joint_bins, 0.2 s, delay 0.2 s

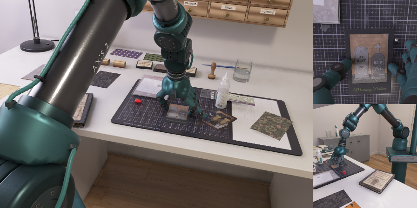R joints -33 46 97 -2 20 77, 584 374 25, 23 18 -96, 72 -69 4, 77, tips 0 -33 142, 35 74 147, 12 74 147, -12 51 147, -35 104 128. Camera 20 -313 536, 50 71 -49, 84 -54 6

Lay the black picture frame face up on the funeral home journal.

128 126 128 128 130 128 125 128 130 130 128 128 128 128 128 128 128 128 128 128 128 128
